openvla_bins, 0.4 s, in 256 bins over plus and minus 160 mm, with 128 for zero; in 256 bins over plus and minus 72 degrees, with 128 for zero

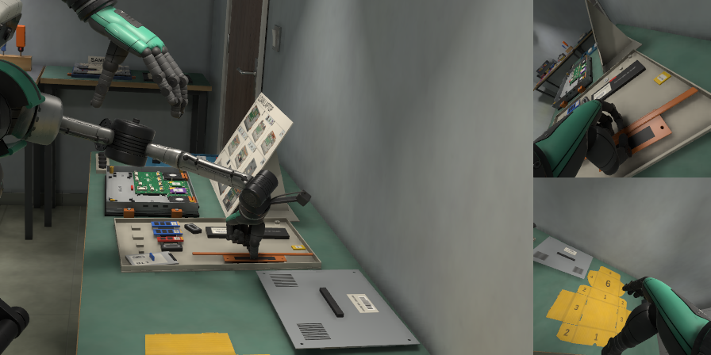R -183 -106 1098, -8 96 27, 99 10 -5, 96, tips 15 -12 123, 21 106 124, 4 106 125, -13 107 122, -28 104 102. L -38 179 1736, -8 96 28, 23 29 -93, 1, tips 19 -36 105, 21 -60 108, 6 -44 69, -10 -40 61, -21 -40 56. Base. Camera 658, 8 -96 -27

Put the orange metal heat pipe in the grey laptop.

128 128 128 128 128 128 255 128 128 128 128 128 128 128 128 128 128 128 128 128 128 128 128 124 127 128 128 128 1 128 127 128 128 128 128 128 128 125 128 128 126 127 127 126 128 128 128
